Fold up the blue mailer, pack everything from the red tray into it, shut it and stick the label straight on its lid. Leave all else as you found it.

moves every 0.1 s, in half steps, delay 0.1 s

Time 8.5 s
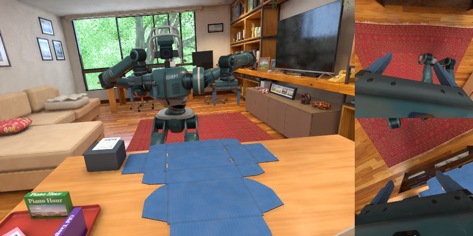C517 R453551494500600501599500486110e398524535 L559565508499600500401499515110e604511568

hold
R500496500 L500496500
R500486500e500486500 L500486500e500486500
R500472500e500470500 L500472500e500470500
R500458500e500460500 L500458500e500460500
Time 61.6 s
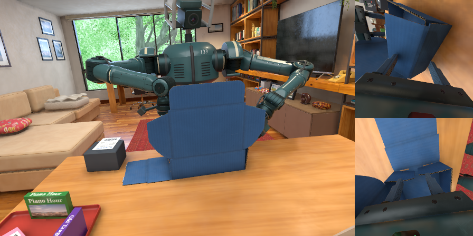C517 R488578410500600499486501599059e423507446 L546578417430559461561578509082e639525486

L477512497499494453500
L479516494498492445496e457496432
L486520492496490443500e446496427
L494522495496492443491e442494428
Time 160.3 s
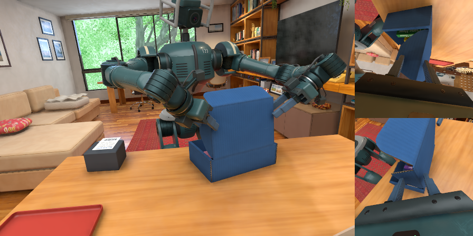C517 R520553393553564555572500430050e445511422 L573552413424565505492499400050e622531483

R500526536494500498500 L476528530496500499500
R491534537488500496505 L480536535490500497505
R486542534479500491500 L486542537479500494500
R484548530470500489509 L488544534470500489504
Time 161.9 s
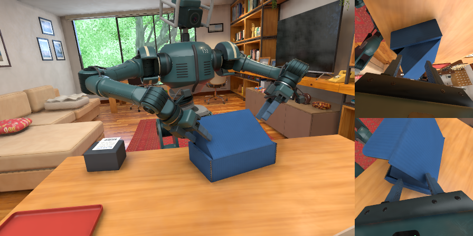C517 R515568405561571534570471435060e422515430 L573557429443580482498477403062e635532504

L481424521518468461500
L466438514518468461500
L443464501516470464500
L423490490515472468504
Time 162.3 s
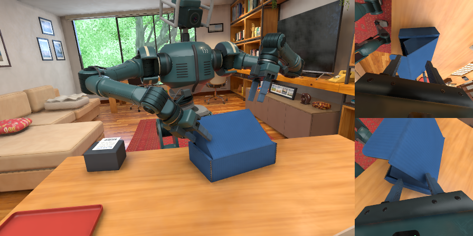C517 R515568405561571534570471435060e422515430 L567544432470594483514487402064e632522494

L410502488515474471500e415462397
R498500499 L409506486514476470500e411442406
R484492485500502500500e493490502 L420518488511480476500e419442428
R472484468500504503500 L436528490509484482500e430458453
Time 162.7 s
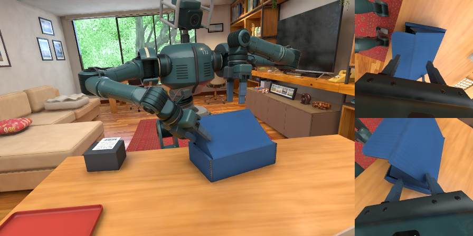C517 R514568404561571534570471435059e422515430 L546546429498600492531493405068e611509469

R481486447500512510500 L459538493505490491500e455488472
R496500431502520520505 L478544495e483512489
R512504410502532530500 L491530495
R524508402501538537508
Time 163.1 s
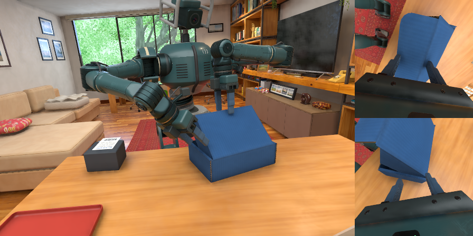C517 R512566391557577528565479427064e425512428 L540553428503600494535493407068e604508465

R543512414501538537500 L500502500
R564516436501534531500
R584522472499526524500
R599524497498520519500
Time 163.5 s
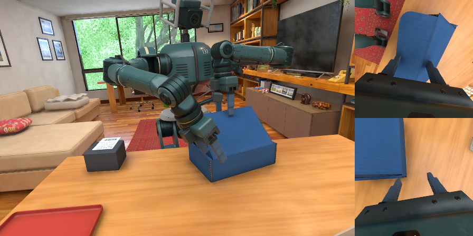C517 R525570375540590516545496411068e454508421 L540553427503600494535493407068e604509465

R604526511499516514500
R600532515500514513503
R590538525501508508500
R575542534499504504500
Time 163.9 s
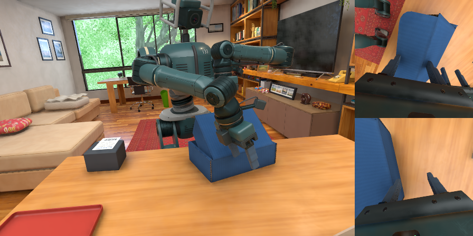C517 R547577379532594513537500407071e477512424 L540553428502600494535493407068e605509465

R558540533
R545532530 L500504500
R524520521 L500516500496500499500
R506508512 L500528497494500498500
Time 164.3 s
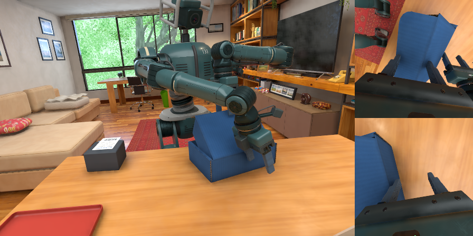C517 R557584385531594512536500407071e483515426 L540554428503600492535492407068e605509465

R499500504 L501530493496500499500
R499498502 L503528490496500499500
L504526488496500499500
L506522487494500498500
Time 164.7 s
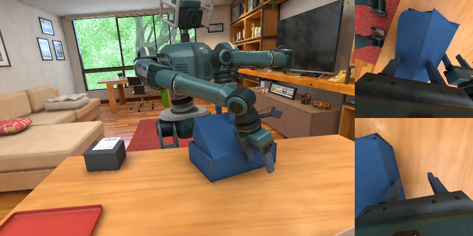C517 R556584385532594511536499407070e482515426 L541560426504599489535488407068e605512465

L506520487492500497500
R500500503 L504520488492500497500
L502520494488500496500
L500524497485500496500
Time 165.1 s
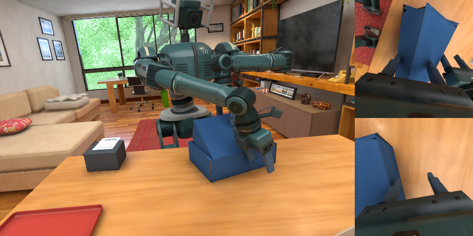C517 R556584386532594511536499407070e482515426 L541564424507598482535481408068e605513466

L499524502481500495500
L498526506478500493500
L497526508478500493500
L497522508479500494500
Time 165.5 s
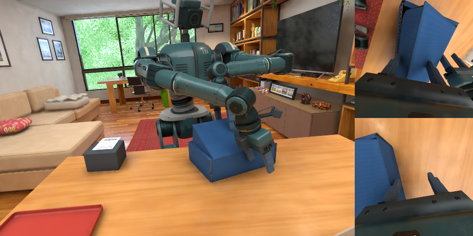C517 R556584386532594511536499407070e482515426 L541570425512594468533465412068e605515466

L496514505488500496500
hold
hold
hold
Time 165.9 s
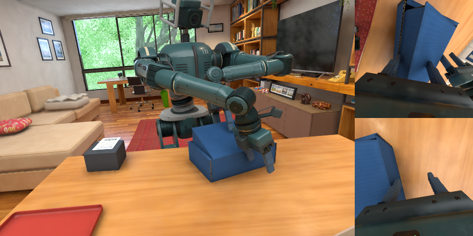C517 R556584386532594511536499407070e482515426 L541571426515592462533460414068e605516466

L498500506510502503512
L496500512522502507524
L493500515525500510500
L494500513527500511522
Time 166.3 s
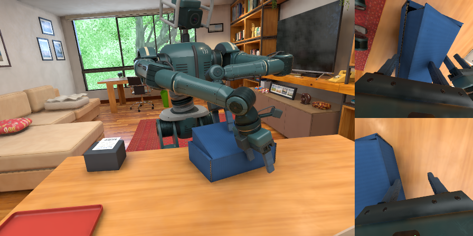C517 R556584386532594512536499407070e482515426 L540571428510596474534472410087e605516466

L497504513527500511500
L497512513527500508500
L497520510522500507500
L497526508519500508500
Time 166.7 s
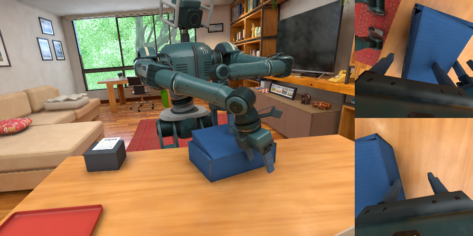C517 R556584386532594512536500407071e482515426 L539573430503600492535491407100e605518466

L498528506513500506500
L499526504510500503500
L500516503
hold
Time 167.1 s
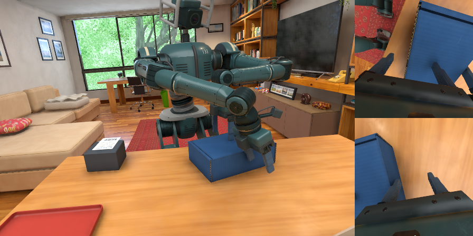C517 R556584386532594512536500407071e482515426 L539577431500600499535499406100e605521466

hold
R495478496 L502480501
R490452490500500500483 L509458502503500500481
R481428485e479454491 L534452496
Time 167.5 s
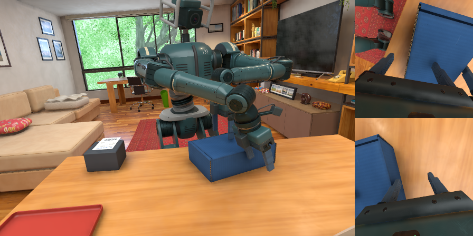C517 R556581385532594512536500407071e482514425 L539574431500600499535499406100e605520466

R477418487500500500461e475448493 L561462494500500500460
R476430489e477458494 L585472493500500500466
R479450494 L596480492500500500460
R485472496 L601482491500500500460
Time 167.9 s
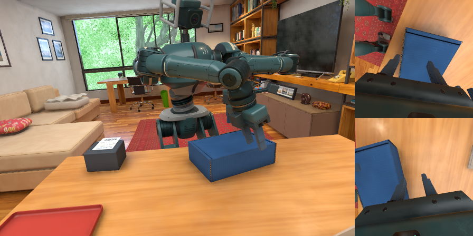C517 R550564382532594511536499407031e475503424 L557566430500600500535500406062e617515474

L599484491500500500460
L583486492501500498461
L565490492
L534494496
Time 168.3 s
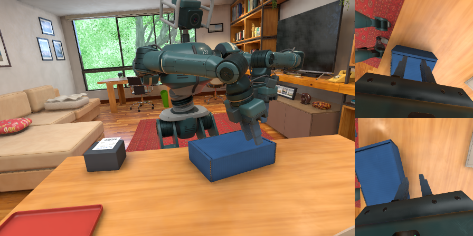C517 R550563382532594512536499407028e475502423 L575562428500600500535500406026e626513483

hold
hold
hold
hold
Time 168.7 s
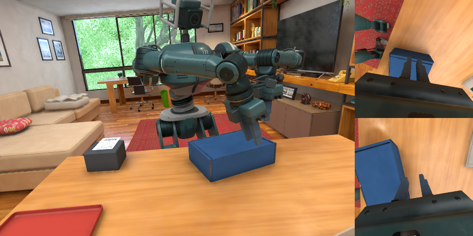C517 R550563382532594512536500407028e475502423 L576562428500600500535500406014e626513483

hold
R498502499500500497500
R497504495498498493500
R495506491496494489500
R493508487492492484500e465502496
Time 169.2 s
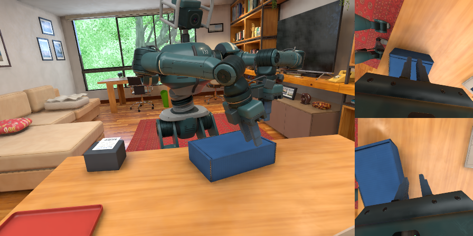C517 R549563381536593511538496407028e472503423 L576562428500600500535500406014e626513483

R488510480487490477500e452502493
R482508478484490472500e441504491
R475510477482490468500e428510494
R469508475478490467500e422510499
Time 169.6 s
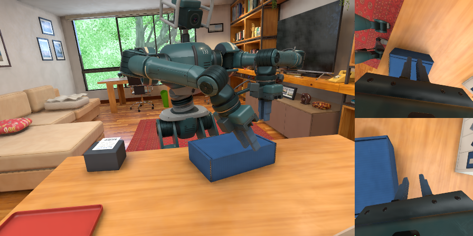C517 R545566376554584504542477412028e459504421 L576562428500600500535500406014e626513483

R461506475473494466500e415510504
R453500476469498465500e409512509
R441498478466502466500e398516519
R431492478462508467500e398514526 Le502496501
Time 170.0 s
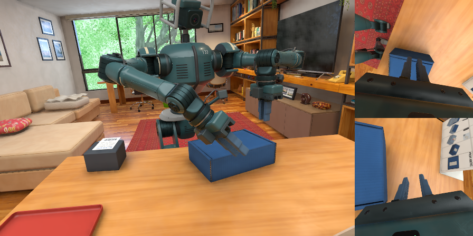C517 R535566371573567487534448422028e439507424 L576562428500600500535500406014e626513483

R421490481461514472500e397516533
R410488485459520478500e400514543
R401488490460526483500e405510550
R394488495462530490500 L500500500
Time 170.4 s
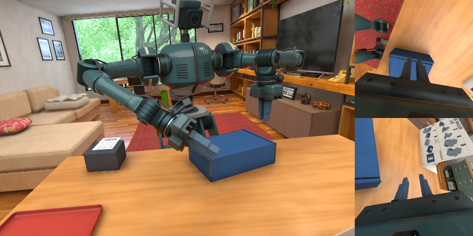C517 R515564368579545458512422439028e417509433 L576562428500600500535500406014e626513483

R389490499465534496500e420510559
R391490506469536501500e428510563
R392492514475536506500e435506563
R398494519480534509500e447506560
